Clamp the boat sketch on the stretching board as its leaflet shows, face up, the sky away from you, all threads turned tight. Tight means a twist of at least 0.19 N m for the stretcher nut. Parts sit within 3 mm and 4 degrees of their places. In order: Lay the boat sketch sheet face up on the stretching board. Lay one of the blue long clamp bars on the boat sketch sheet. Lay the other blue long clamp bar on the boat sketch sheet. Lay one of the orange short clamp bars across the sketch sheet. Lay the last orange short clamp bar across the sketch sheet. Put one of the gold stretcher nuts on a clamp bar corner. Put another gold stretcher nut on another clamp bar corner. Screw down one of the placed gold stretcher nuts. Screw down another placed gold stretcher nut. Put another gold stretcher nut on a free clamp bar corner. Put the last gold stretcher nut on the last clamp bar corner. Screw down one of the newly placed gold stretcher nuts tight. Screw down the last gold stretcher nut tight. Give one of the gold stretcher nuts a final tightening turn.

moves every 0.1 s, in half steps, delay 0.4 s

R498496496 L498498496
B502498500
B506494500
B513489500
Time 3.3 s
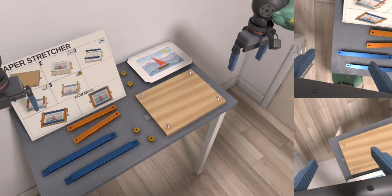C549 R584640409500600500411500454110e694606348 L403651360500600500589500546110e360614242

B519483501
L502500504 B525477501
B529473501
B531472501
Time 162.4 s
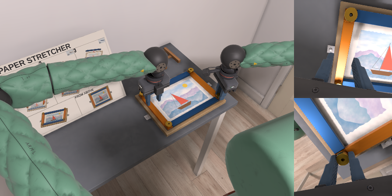C549 R579700424501600500494500600023e702624404 L505691413500600499576500565038e403615342

R495496498502608499500e493502508 L490524512502484499500
R496494500502612499500 L496516500
R496494500503612501500e492498506 L499504498
R497494499503610501500
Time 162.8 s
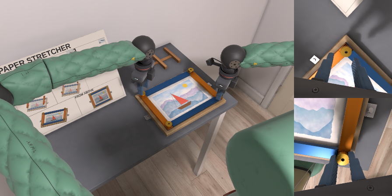C549 R579700424500600500569500572023e702625404 L497693426500600500538500593038e403616343

R497494499502608499500
R497494499502610499500e496502506
R497494499502610499500
R497494499502608499500e496500506
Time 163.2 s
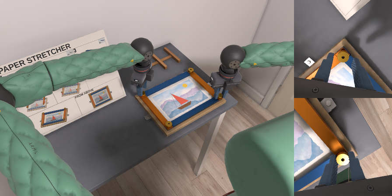C549 R579700424500600500600500498023e702624404 L496695426500600500536500593038e403618343

R497494499502608499500
R499494498500580500500
R499494498501534502500
hold
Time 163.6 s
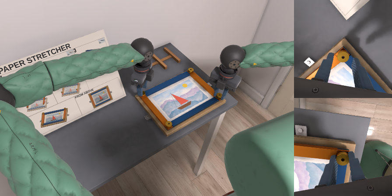C549 R579700424500600500575500434023e702625404 L497695426500600500536500593038e403618343

hold
hold
hold
R499492498
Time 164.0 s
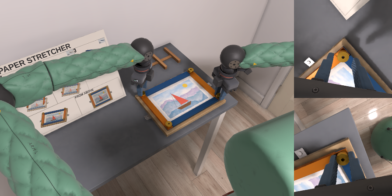C549 R579700424500600500538500408023e702626404 L496695426500600500536500593038e403618343

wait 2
R499492498502500499511 L498506496
L498516496498500501500
L498520496
R501496497500494500500 L501516497500500500462
R501498497500456500500e494494505 L499508498
R501498497500414500500 L499500498
R498496496500394500500
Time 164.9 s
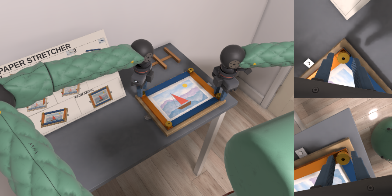C549 R579700424500600500538500408034e702625404 L496698426500600499536501593038e404620343

R498498496500392500500e490502507
R499496498500392500500
R499496498500392500500e492500506
R501496497500388500500
